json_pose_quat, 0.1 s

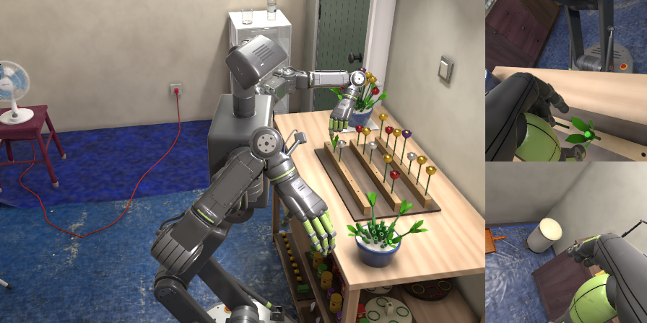R 200 -458 434, -1 -1 -100, 82 -57 0, 96, tips 15 -12 123, 21 106 124, 4 106 125, -13 107 122, -28 104 102. L 338 518 151, -1 1 -100, 51 86 0, 29, tips 15 -16 124, 15 -77 125, 6 -44 74, -10 -40 66, -21 -39 60. Base. Camera 157 -1307 1149, -9 84 -53, 99 10 -2
{"right": {"position": [0.200, -0.458, 0.434], "rotation": [0.001, 0.885, 0.466, -0.004], "gripper": 0.096, "thumb": [0.015, -0.012, 0.123], "index": [0.021, 0.106, 0.124], "middle": [0.004, 0.106, 0.125], "ring": [-0.013, 0.107, 0.122], "little": [-0.028, 0.104, 0.102]}, "left": {"position": [0.338, 0.518, 0.151], "rotation": [0.005, -0.265, -0.964, -0.003], "gripper": 0.029, "thumb": [0.015, -0.016, 0.124], "index": [0.015, -0.077, 0.125], "middle": [0.006, -0.044, 0.074], "ring": [-0.010, -0.040, 0.066], "little": [-0.021, -0.039, 0.060]}, "base": [0.000, 0.000, 0.000]}

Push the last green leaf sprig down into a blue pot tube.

{"left": {"rotation": [0.005, -0.315, -0.949, -0.003], "thumb": [0.015, -0.017, 0.124], "little": [-0.021, -0.038, 0.059]}}
